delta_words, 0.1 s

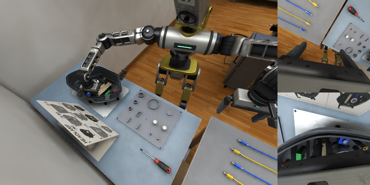R -360 746 500, 0 100 1, -98 -1 18, 13. L 340 470 206, 0 100 0, -95 0 32, 110. Base. Camera 836, -5 82 57, 100 7 0

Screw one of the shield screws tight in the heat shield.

R right 2 down 1 ccw 28 tipright 1 open 1 L right 0 B500500500
